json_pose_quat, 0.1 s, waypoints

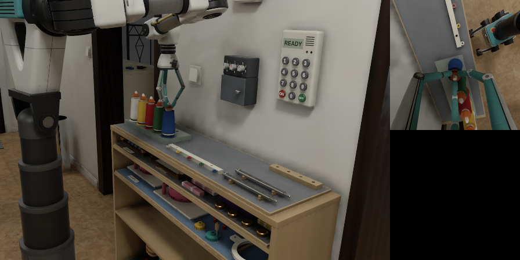R 550 5 163, 1 -3 -100, -53 85 -3, 17, tips 0 -15 199, 11 6 199, -16 8 199. Base. Camera -459 -1007 477, 73 63 -28, 66 -75 3
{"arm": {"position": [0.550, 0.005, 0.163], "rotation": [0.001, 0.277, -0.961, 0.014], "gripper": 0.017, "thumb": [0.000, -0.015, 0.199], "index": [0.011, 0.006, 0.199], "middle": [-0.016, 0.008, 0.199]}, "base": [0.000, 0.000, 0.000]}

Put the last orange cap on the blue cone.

{"arm": {"position": [0.550, 0.005, 0.161], "gripper": 0.003, "index": [0.010, 0.006, 0.199], "middle": [-0.015, 0.008, 0.199]}}
